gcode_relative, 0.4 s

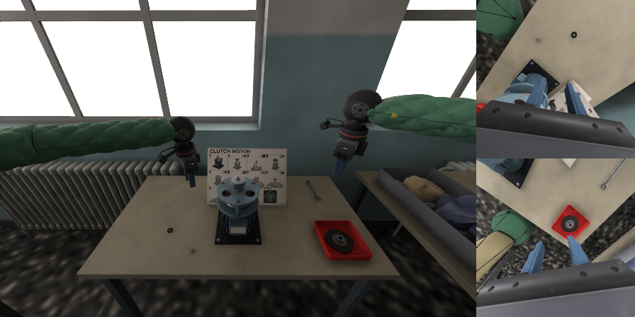R 634 -328 372, 0 0 -100, 77 -64 0, 46. L 705 183 279, 1 0 -100, 86 52 0, 38. Base. Head 0 30. Camera 153 -1 704, 86 0 -51, 0 -100 0

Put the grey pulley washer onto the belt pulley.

T1 G91 G1 X0.1 Y0.8 Z0.1
T2 G91 G1 X-7.5 Y84.9 Z-72.5 A0.2 B0.2 C5.8 S38.4
M100 (base) 0.0 -0.1 0.0
